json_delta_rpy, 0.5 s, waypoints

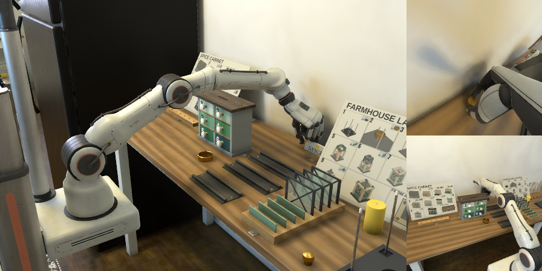R 914 -121 32, 15 9 -98, 50 -87 0, 10, tips 21 44 176, 22 89 178, 10 61 94, -14 58 84, -30 58 76. Base. Camera -218 -1162 694, 48 78 -39, 85 -53 -2

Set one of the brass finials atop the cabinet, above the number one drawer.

{"arm": {"position": {"x": -24.7, "y": 24.1, "z": 66.0}, "grip": 0.00, "thumb": {"thumb_x": 1.9, "thumb_y": 14.0, "thumb_z": -3.5}, "index": {"index_x": 1.9, "index_y": -13.8, "index_z": -3.9}, "middle": {"middle_x": 0.1, "middle_y": 2.2, "middle_z": -4.5}, "ring": {"ring_x": -0.6, "ring_y": 2.4, "ring_z": -4.2}, "little": {"little_x": 0.0, "little_y": 1.0, "little_z": -3.0}}, "base": {"forward": 0.5, "left": -0.7, "turn_left": 0.0}}
